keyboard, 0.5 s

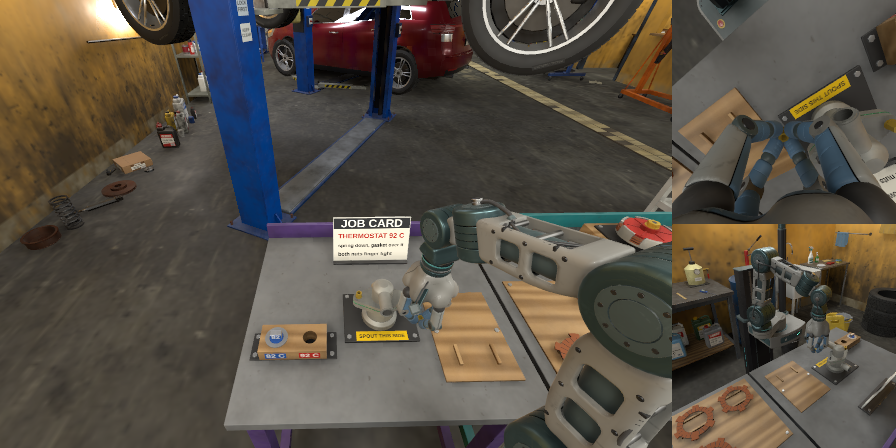R 193 584 411, -1 100 0, -21 0 98, 10, tips 0 -15 157, 14 0 157, 0 14 158, -14 0 157. Base. Camera 1557, 0 61 79, 100 0 0

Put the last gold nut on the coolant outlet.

> a15 r28 w64 q28 x10
